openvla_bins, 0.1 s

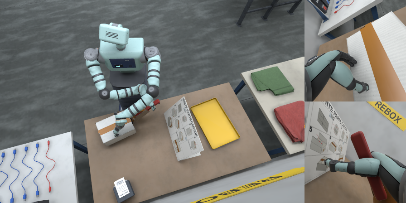R 18 71 1444, 35 74 57, 32 48 -82, 11, tips 74 10 84, 18 33 58, 5 33 64. L -254 223 1388, 16 19 97, 60 -80 5, 61, tips 13 -3 104, 18 -76 105, 4 -76 105. Base. Camera 1480, -2 -43 -90

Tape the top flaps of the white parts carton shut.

128 125 120 128 128 128 36 128 128 128 128 128 128 128 128 128 128 128 128 128 128 128 208 128 128 128 128 128 128 128 128 128 128 128 128
